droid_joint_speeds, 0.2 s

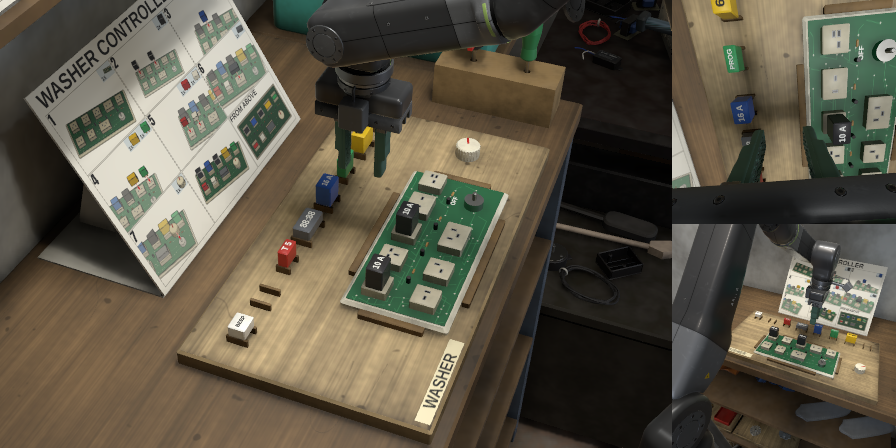R joints -19 44 70 0 66 84, 621 129 125, 0 0 -100, -90 -43 0, 38. Torso joints 464. Base. Camera -119 851 918, 56 -51 -66, -67 -74 0

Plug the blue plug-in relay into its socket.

[0.05, 0.44, -0.64, 0.00, 0.20, -0.05, 0.64, 0.000, 0.000, 0.000, 0.00]
